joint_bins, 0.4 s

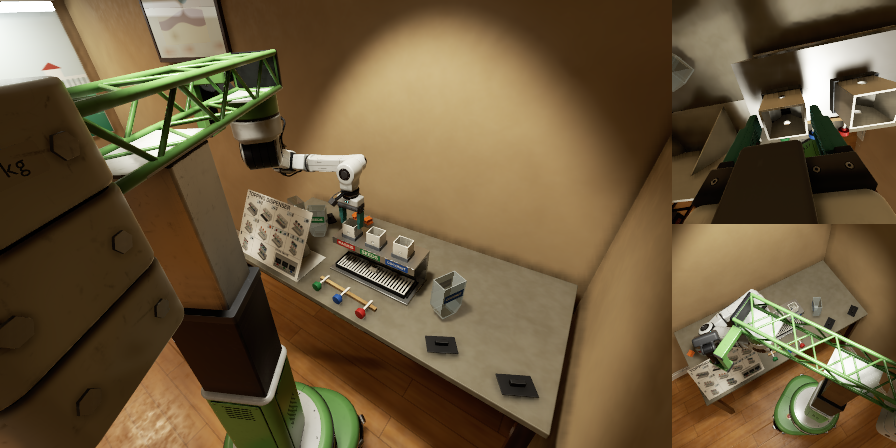R joints -16 63 102 128 -62 -97 -83, 499 -235 222, 0 0 -100, -50 -86 0, 71. Torso joints 595. Base. Camera -498 -367 890, 82 16 -55, 14 -99 -8

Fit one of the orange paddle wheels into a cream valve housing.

129 173 104 144 77 135 134 193 127 128 128 128
